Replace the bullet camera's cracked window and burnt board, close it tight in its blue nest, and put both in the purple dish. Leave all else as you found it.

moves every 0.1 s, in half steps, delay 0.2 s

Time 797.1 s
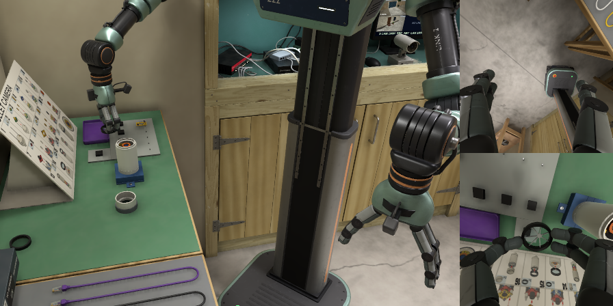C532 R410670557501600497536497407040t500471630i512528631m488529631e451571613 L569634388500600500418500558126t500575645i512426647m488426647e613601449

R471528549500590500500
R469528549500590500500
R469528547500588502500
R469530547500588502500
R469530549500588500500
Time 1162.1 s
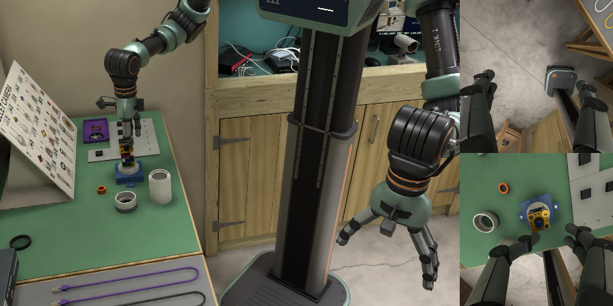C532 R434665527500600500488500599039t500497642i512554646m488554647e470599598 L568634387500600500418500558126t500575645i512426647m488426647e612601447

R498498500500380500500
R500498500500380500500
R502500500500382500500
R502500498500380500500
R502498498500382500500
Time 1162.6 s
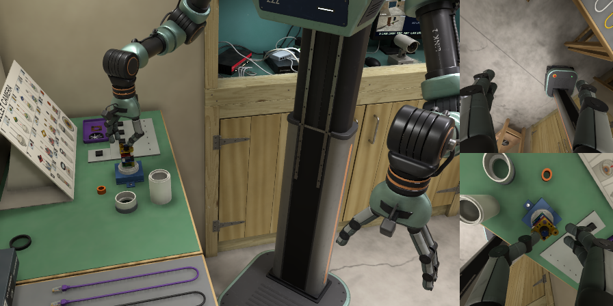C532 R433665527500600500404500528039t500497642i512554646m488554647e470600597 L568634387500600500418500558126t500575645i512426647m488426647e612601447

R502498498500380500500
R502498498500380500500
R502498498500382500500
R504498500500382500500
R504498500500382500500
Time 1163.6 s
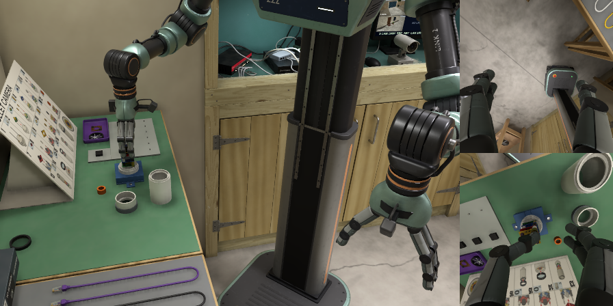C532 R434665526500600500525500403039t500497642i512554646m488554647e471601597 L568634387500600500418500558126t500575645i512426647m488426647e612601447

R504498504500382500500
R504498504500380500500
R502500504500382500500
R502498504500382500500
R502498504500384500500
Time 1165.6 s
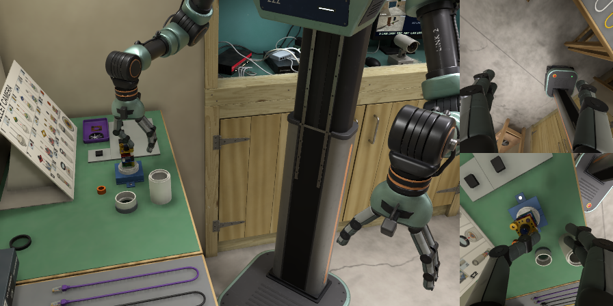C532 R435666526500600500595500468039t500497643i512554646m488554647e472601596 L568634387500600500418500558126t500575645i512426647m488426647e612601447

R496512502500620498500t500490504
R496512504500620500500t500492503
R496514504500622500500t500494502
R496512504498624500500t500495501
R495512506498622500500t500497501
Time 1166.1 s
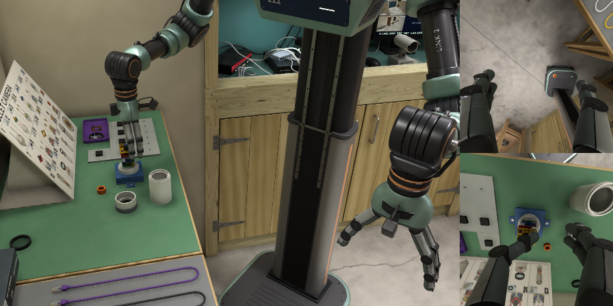C532 R434666525500600500519500402041t500496643i512554646m488554647e472602595 L568634386500600500418500558126t500575645i512426647m488426647e612601447

R497510506500620500500t500498502
R497508506500620498500t500499503
R497508506498620500500t500500504
R497508506500624500500t500500504
R497510506500622500500t500499504
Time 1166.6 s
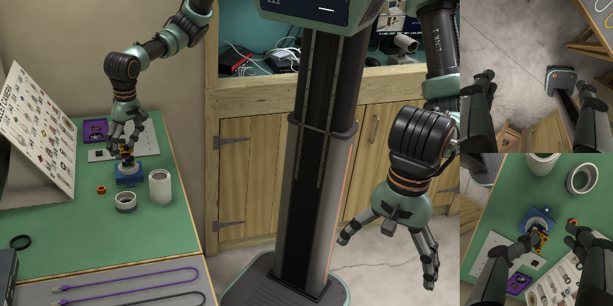C532 R434666526500600500424500435039t500498642i512554646m488554647e471601596 L568634387500600500418500558126t500575645i512426647m488426647e612601447

R495512506500622500500t500496504
R495512506500620500500t500493503
R495512508500624500500t500490502
R497512508500622500500t500487500
R499512506500622500500t500486500
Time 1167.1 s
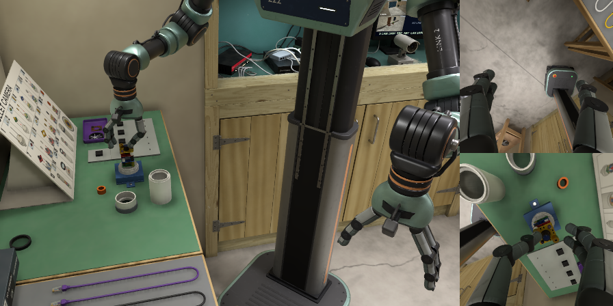C532 R434666526500600500406500534037t500500643i512554646m488554647e470601597 L569634386500600500418500558126t500575645i512426647m488426647e612601447

R503510506500620500500
R506506505500622500500t500491504
R506506503500622500500t500497505
R504500500500602500500
R502490502500556500500
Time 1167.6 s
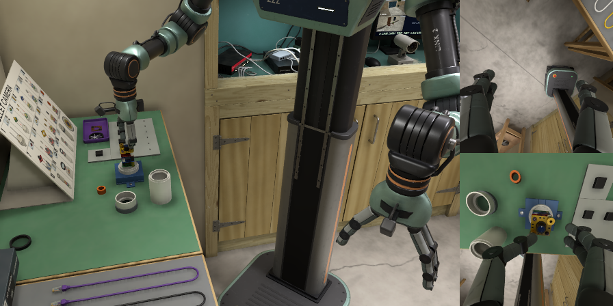C532 R434667527500600500484500599044t500493640i512554646m488554647e471600597 L568633387500600500418500558126t500575645i512426647m488426647e612601447

R502486504
R502488502t500497502
R502494502500502500500t500499501
hold
hold
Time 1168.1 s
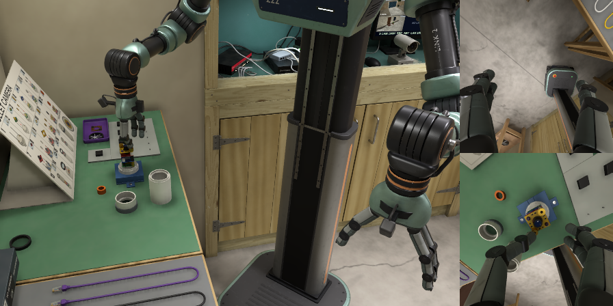C532 R434665527500600500518500598046t500491644i512554646m488554647e470599599 L568634386500600500418500558126t500575645i512426647m488426647e612601447

Rt500504499
Rt500506497
Rt500507497
hold
hold
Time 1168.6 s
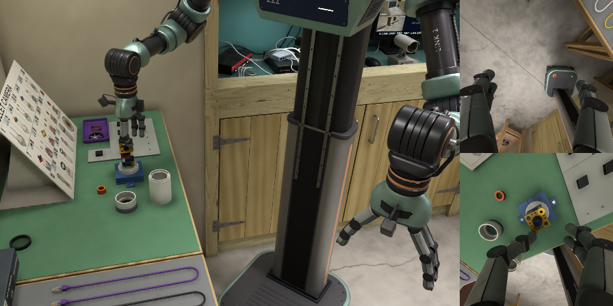C532 R434665527500600500519500598042t500494643i512554646m488554647e470599598 L568634386500600500418500558126t500575645i512426647m488426647e612601447

hold
hold
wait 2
R500500502500454500500
R498502502500406500500
R498502500500382500500
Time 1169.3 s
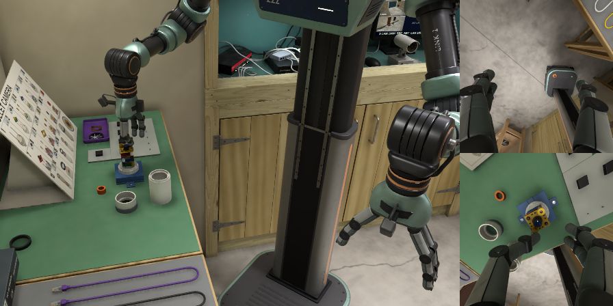C532 R434665527500600500509500600039t500498642i512554646m488554647e470599598 L568634387500600500418500558126t500575645i512426647m488426647e612601447

R498500500500384500500
R498498500500382500500
R500498500500380500500
R500498500500382500500
R500498500500382500500
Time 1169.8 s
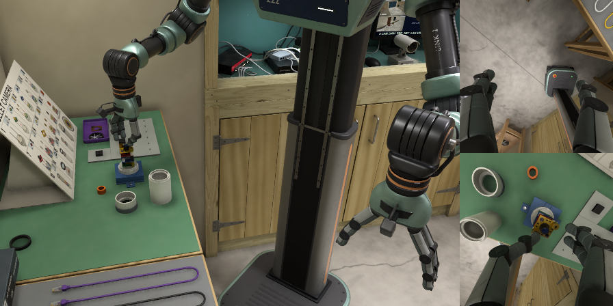C532 R433665527500600500418500557039t500498642i512554646m488554647e470600597 L568634387500600500418500558126t500575645i512426647m488426647e612601447

R500498498500380500500
R502500498500380500500
R502500498498382500500
R502498498498380500500
R504498498500380500500
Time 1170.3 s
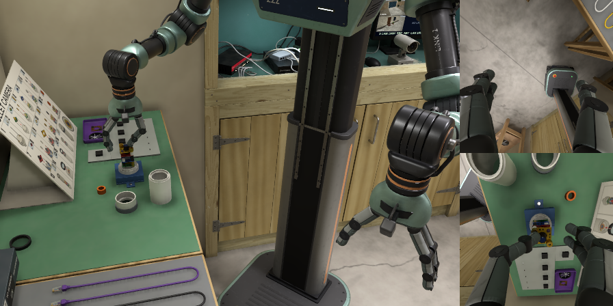C532 R433665526500600500410500457039t500498642i512554646m488554647e470600597 L568634386500600500418500558126t500575645i512426647m488426647e612601447

R504498498500380500500
R504498500500382500500
R504498502500384500500
R504498502500380500500
R504498502500382500500
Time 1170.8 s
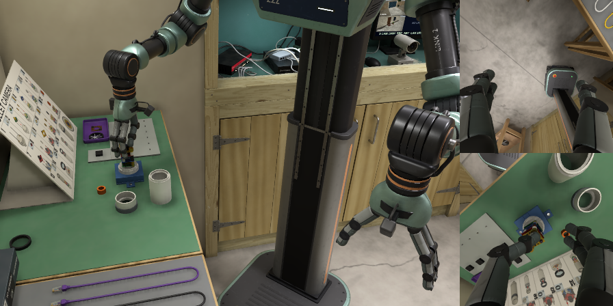C532 R434665526500600500493500400039t500498642i512554646m488554647e470601596 L568634386500600500418500558126t500575645i512426647m488426647e612601447

R504498502500378500500
R504498504500382500500
R504498504500382500500
R504500504500380500500
R504500504500380500500
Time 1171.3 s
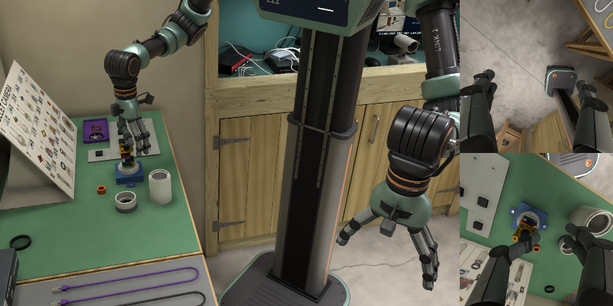C532 R435665526500600500583500445039t500498642i512554646m488554647e471601597 L568634387500600500418500558126t500575645i512426647m488426647e612601447

R502498504500380500500
R500498504500382500500
R499498506498382500500
R499500506498382500500
R502506504500412500500
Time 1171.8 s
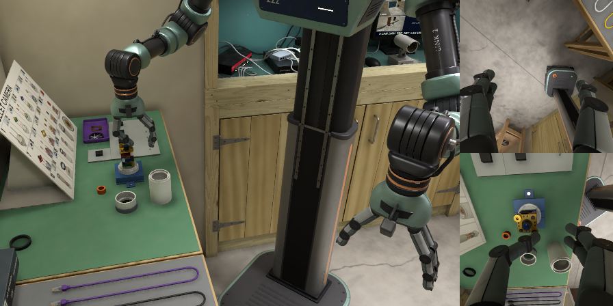C532 R435665527500600500594500535039t500498642i512554646m488554647e471601597 L568634387500600500418500558126t500575645i512426647m488426647e612601447

R502514502500460500500
R502514500
R502508502500502500500
R504508504500536500500t500497503
R504506504500580500500t500495504
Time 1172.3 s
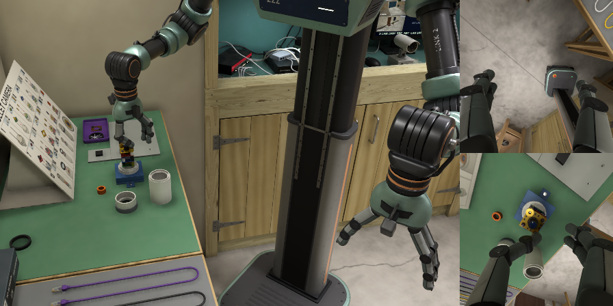C532 R434667527500600500565500576036t500500640i512554646m488554647e471601597 L568634386500600500418500558126t500575645i512426647m488426647e612601447

R504506502500612500500t500492506
R504508502500620498500t500490506
R502508500500620498500t500488507
R502510500500622498500t500486507
R500510498500624498500t500486506
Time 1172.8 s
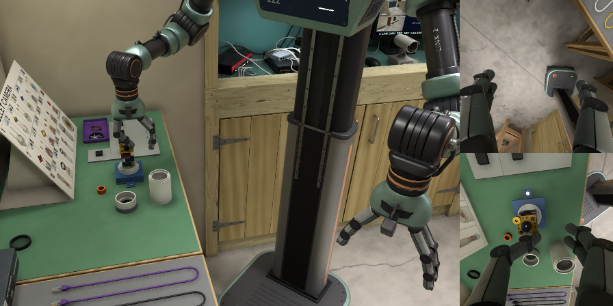C532 R435666527500600500600500500038t500498642i512554646m488554647e471601597 L568634387500600500418500558126t500575645i512426647m488426647e612601447

R498512500500622498500
R496512502500622500500t500488504
R494512503500622500500t500490502
R496512504500620500500t500492502
R495512506500622498500t500495502
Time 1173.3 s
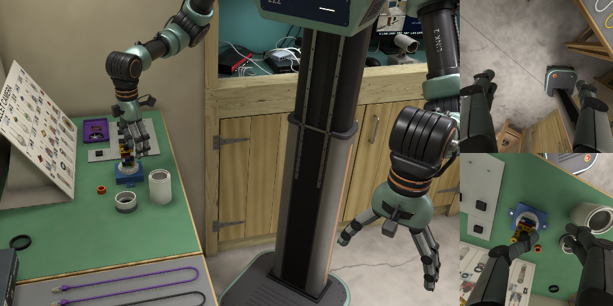C532 R435666525500600500548500412041t500495643i512554646m488554647e472602595 L569634386500600500418500558126t500575645i512426647m488426647e612601447

R495510506500622500500t500497503
R497510508500624500500t500499503
R497508506498624500500t500500504
R497508506498620500500t500501503
R498510504500620500500t500499504
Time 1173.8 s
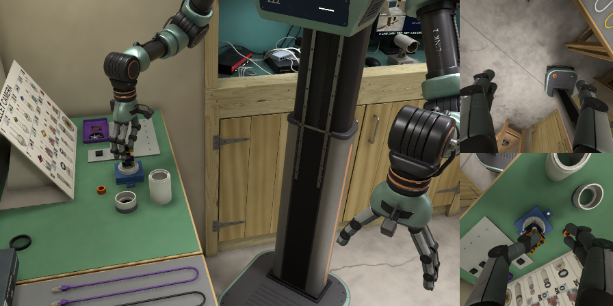C532 R434666526500600500447500415038t500498642i512554646m488554647e471602596 L568634387500600500418500558126t500575645i512426647m488426647e612601447

R498510504500622500500t500497504
R496510504498622500500t500493504
R496512504498620500500t500490503
R497512506500624500500t500487502
R499512506500622498500t500485501
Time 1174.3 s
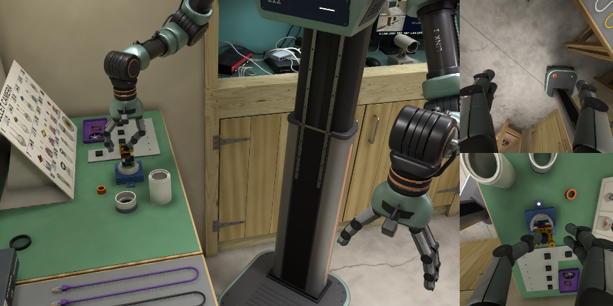C532 R433666526500600500400500504037t500500643i512554646m488554647e471601596 L568634387500600500418500558126t500575645i512426647m488426647e612601447

R501510506500622500500t500485501
R503508506500620500500t500486503
R506506505500622500500t500491505
R506506505500624500500t500497505
R506506503500622500500
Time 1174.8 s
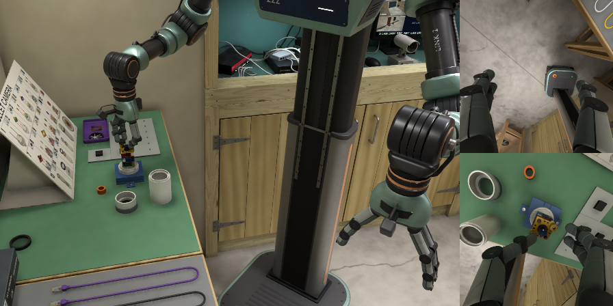C532 R433667527500600500453500589045t500492640i512554646m488554647e471600597 L568633387500600500418500558126t500575645i512426647m488426647e612601447

R504502502500600500500t500497504
R502492502500556500500
R502486504
Rt500497502
R502494502500502500500
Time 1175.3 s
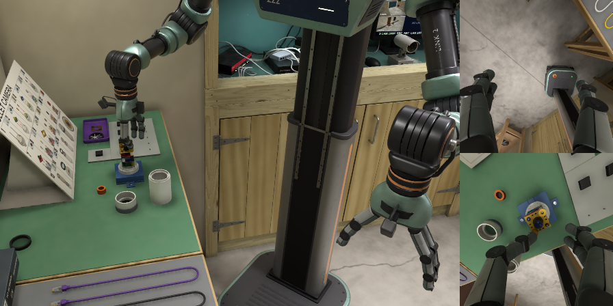C532 R434665527500600500518500598046t500491644i512554646m488554647e470600598 L568634386500600500418500558126t500575645i512426647m488426647e612601447

hold
hold
Rt500504499
Rt500507497
Rt500507497
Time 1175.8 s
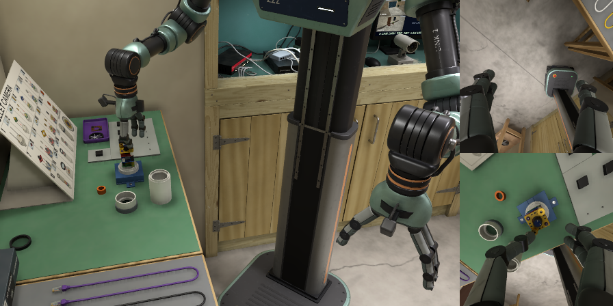C532 R434665527500600500519500598046t500490645i512554646m488554647e470599598 L568634387500600500418500558126t500575645i512426647m488426647e612601447

Rt500505498
hold
hold
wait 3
R500500502500452500500
R498502502500404500500
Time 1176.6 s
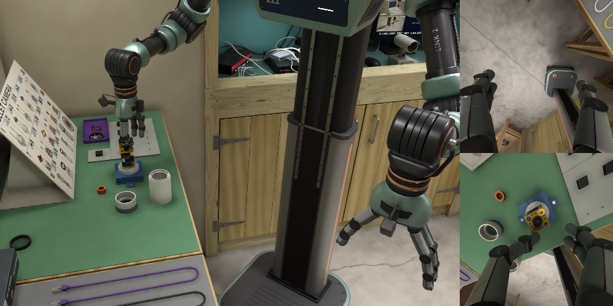C532 R434665527500600500519500598039t500498642i512554646m488554647e470599598 L568634387500600500418500558126t500575645i512426647m488426647e612601447

R498502500500382500500
R498500500500378500500
R500498500500378500500
R500498500500380500500
R500498500500378500500
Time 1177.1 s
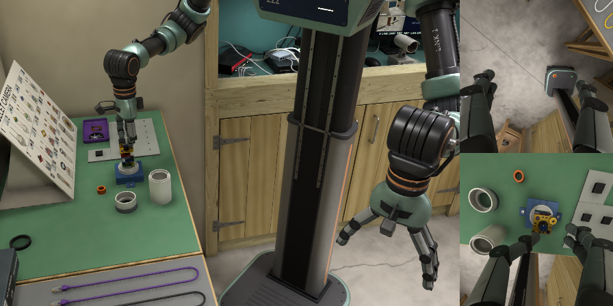C532 R433665527500600500439500579039t500498642i512554646m488554647e470600598 L568634387500600500418500558126t500575645i512426647m488426647e612601447

R500500500500378500500
R500500498500382500500
R502498498500378500500
R502498498500378500500
R502498498500378500500
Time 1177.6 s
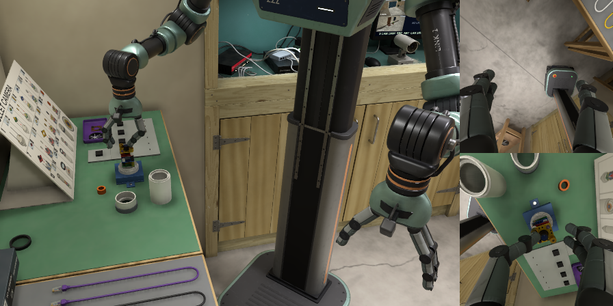C532 R433665526500600500401500484039t500498642i512554646m488554647e470600597 L568634387500600500418500558126t500575645i512426647m488426647e612601447

R504498498500380500500
R504498500500380500500
R504498500500380500500
R504498500500380500500
R504498502500380500500
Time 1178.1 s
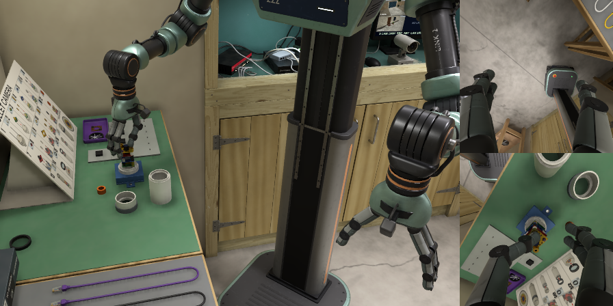C532 R434665526500600500468500405039t500498642i512554646m488554647e471601596 L568634387500600500418500558126t500575645i512426647m488426647e612601447

R504498502500378500500
R504498504500380500500
R504500504500378500500
R504500504500378500500
R504500504500386500500
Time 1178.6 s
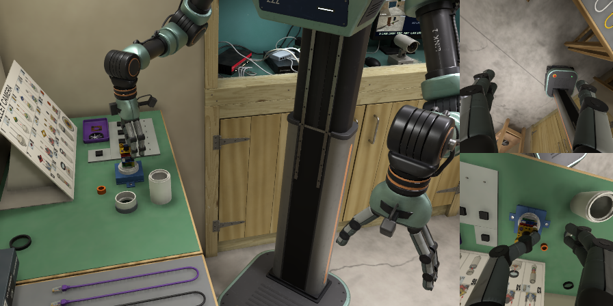C532 R434665526500600500567500426039t500498642i512554646m488554647e471601597 L568634387500600500418500558126t500575645i512426647m488426647e612601447

R502508502500428500500
R502516502
R502514502500494500500
R504508502500508500500
R502508502500544500500t500496503
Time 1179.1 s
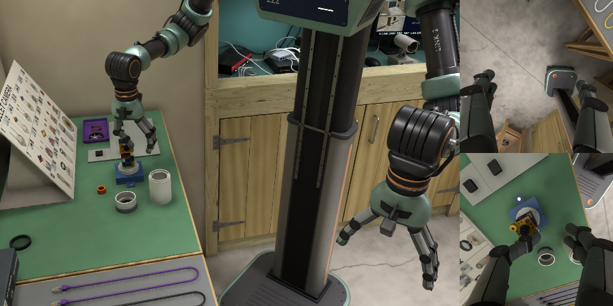C532 R435667526500600500598500482037t500500641i512554646m488554647e472601596 L568634387500600500418500558126t500575645i512426647m488426647e612601447

R502506500500584498500t500493504
R500506500500604498500t500490506
R500508500498612500500t500488507
R500508500498614500500t500488507
R498508500500604500500t500488506
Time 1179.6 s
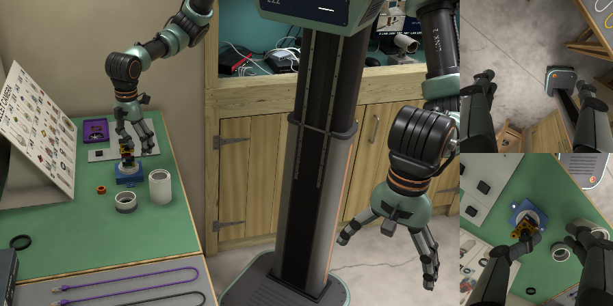C532 R434666526500600500574500433038t500498641i512554646m488554647e472602596 L568634387500600500418500558126t500575645i512426647m488426647e612601447

R498500502500568498500t500489506
R498490504500530498500t500491504
R488484503t500494502
R476482499t500502498
R468486497t500510494
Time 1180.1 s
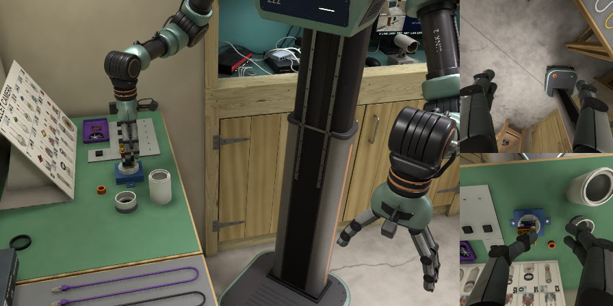C532 R434665525500600500523500403047t500489647i512554646m488554647e470601596 L568634386500600500418500558126t500575645i512426647m488426647e612601447

R468492495
R478496496t500506497
hold
hold
R502498502
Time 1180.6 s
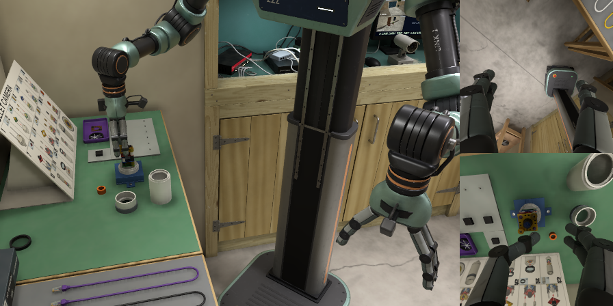C532 R427663524501600500523500403038t500498641i512554646m488554647e466600594 L568634386500600500418500558126t500575645i512426647m488426647e612601447

hold
hold
Rt500499500
hold
R502500502t500486502i500495500m500496500
R503502506496498500500t500474498i500487497m500488497
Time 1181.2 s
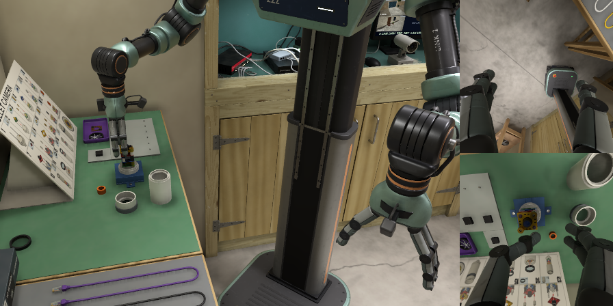C532 R427663524500600500523500403039t500498641i512554646m488554647e466600594 L568634386500600500418500558126t500575645i512426647m488426647e612601447

R505504511494498499500t500473491i500487496
R503502508494498499500t500480487i500487490m500487491
Rt500492490i500487487m500486486
Rt500499495i500489489m500488488
Ri500490493m500490492
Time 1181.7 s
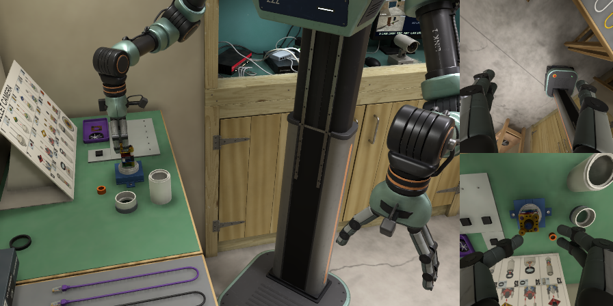C532 R428664525501600497524497403049t500469631i512535637m488536638e465598597 L568633387500600500418500558126t500575645i512426647m488426647e612601447

Ri500491497m500491497
Rt500502499i500488499m500488499
Rt500504500i500489500m500489500
Rt500507500i500495500m500495500
Rt500510500i500496500m500496500
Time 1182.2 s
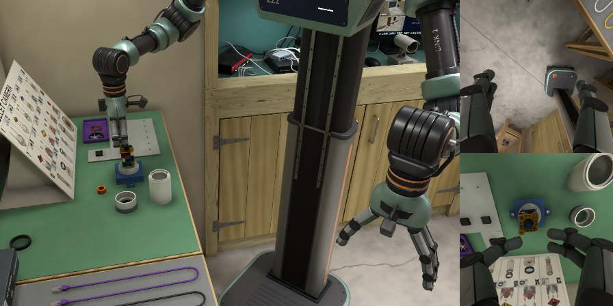C532 R427664525501600497524497403030t500472629i512520630m488520630e465598597 L568634386500600500418500558126t500575645i512426647m488426647e612601447

Rt500502499i500498499m500498499
Rt500507496i500492497m500492497
Rt500503500i500499500m500499500
Rt500504501
Rt500503500i500498500m500498500
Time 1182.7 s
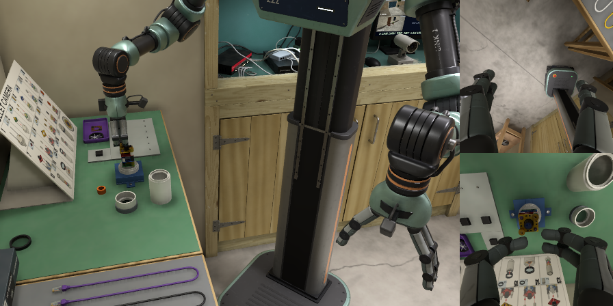C532 R427664525501600497524497403014t500482627i512513629m488513629e465598597 L568634387500600500418500558126t500575645i512426647m488426647e612601447

Rt500509495i500492496m500492496
Rt500500501i500501501m500501501
R504500502
R517506506
R533514510
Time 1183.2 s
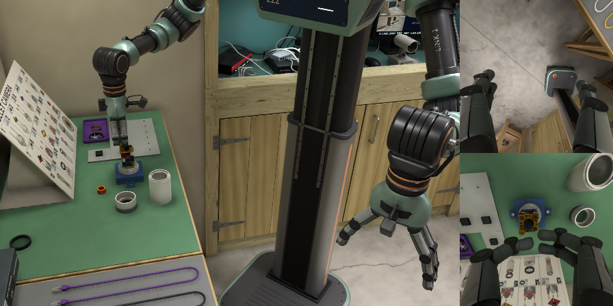C532 R428664525501600497524497403010t500485628i512513630m488513630e465598597 L568634387500600500418500558126t500575645i512426647m488426647e612601447

R541520512
R537522512
R523526507
R510528503
R502518502
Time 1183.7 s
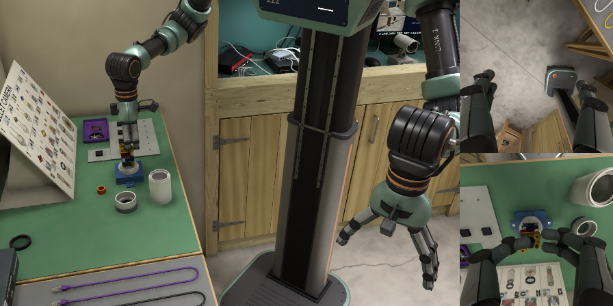C532 R435669527501600497524497403014t500483630i512515631m488515631e472600599 L568634387500600500418500558126t500575645i512426647m488426647e612601447

R500506502
hold
hold
Rt500504500i500496500m500496500
Rt500505500i500495500m500495500
Rt500505500i500495500m500495500
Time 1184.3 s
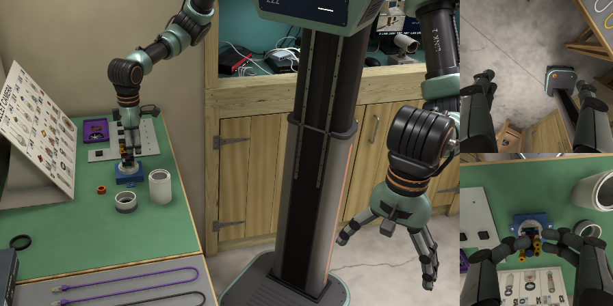C532 R436672527501600497524497403014t500483630i512515631m488515631e473601598 L568634387500600500418500558126t500575645i512426647m488426647e612601447

Rt500504500i500495500m500500499
Rt500504500i500495500m500501500
Rt500498500i500495500
Rt500500499i500499499m500497499
Rt500504496i500498497m500494497
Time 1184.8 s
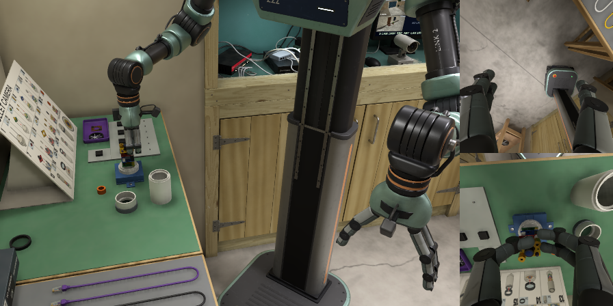C532 R436672527501600497524497403004t500489630i512508631m488513631e473601598 L568634386500600500418500558126t500575645i512426647m488426647e612601447

Rt500509495i500496496m500492496
Rt500505498i500498499m500495498
R502498500500502500500t500505498m500494498
R502498500500512500500m500493497
R502498500500526500500t500505497i500498500m500492497
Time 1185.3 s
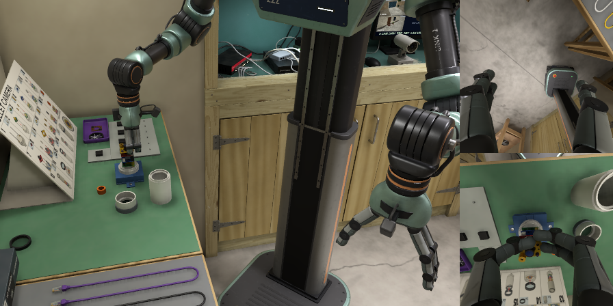C532 R436672527501600497524497403001t500490629i512504628m488512631e473601598 L568634387500600500418500558126t500575645i512426647m488426647e612601447

R502498498500558500500
R502498496500586500500t500506496i500498499m500492496
R500498496500604500500m500491496
R500500496500604500500t500507496i500499499
R500500498500566500500m500490495
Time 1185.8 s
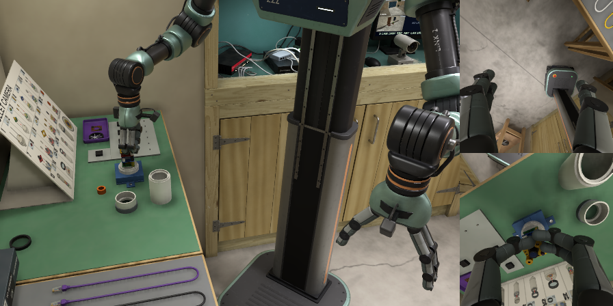C532 R436672526499600497468497405000t500490629i512502628m488513632e474602597 L568634387500600500418500558126t500575645i512426647m488426647e612601447

R502498498500528500500i500498500
Rt500508496i500498499m500489494
Rt500509495i500497499
Rm500488493
Rm500487493
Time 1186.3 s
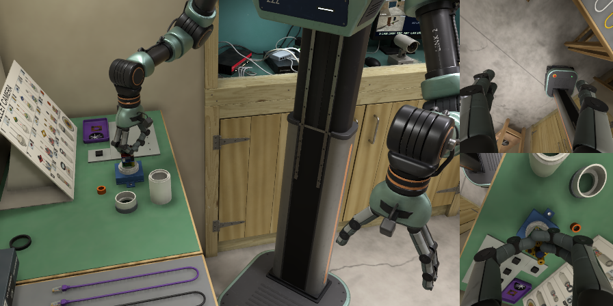C532 R435672526499600498441497419000t500491629i512501628m488513632e475603596 L568634387500600500418500558126t500575645i512426647m488426647e612601447

Rt500507496m500490495
R502500502500498502500t500502499i500499500m500496499
Rt500499500i500501500m500501500
Rt500498500i500503500m500502500
R500496500500502500500t500496500i500504500m500504500
R500484500t500495500i500505500m500505500
R500470502t500495500i500511502m500505499
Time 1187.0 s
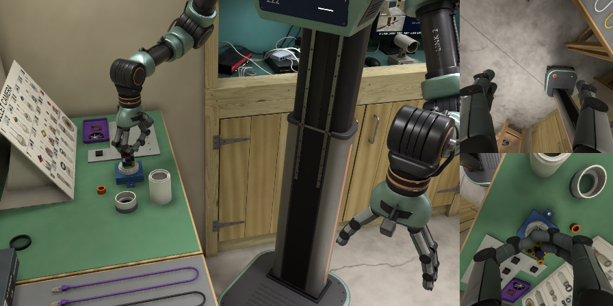C532 R436672526498600498442497419001t500489629i512502628m488514632e475603596 L568634387500600500418500558126t500575645i512426647m488426647e612601447

R502476504i500510502m500500499
Ri500509502
hold
hold
R496494477500514500500t500496500i500504500m500502499
